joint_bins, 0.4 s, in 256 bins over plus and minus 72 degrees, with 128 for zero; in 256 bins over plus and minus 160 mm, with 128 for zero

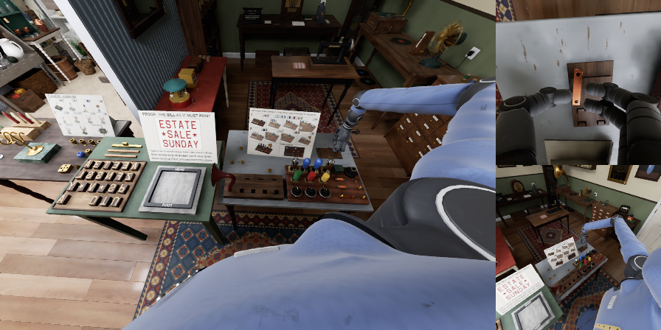R joints 79 73 -114 71 -57 7 -59, 622 -840 40, 0 0 -100, -87 49 0, 19, tips 0 -21 158, 15 20 160, -15 20 160. Torso joints 854. Base. Head -20 54. Camera 123 -36 884, 54 -19 -82, -34 -94 -1

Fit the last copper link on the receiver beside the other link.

126 127 128 127 130 129 128 30 128 128 128 128 128 128 128 128 128 128 128 128 128 128 128
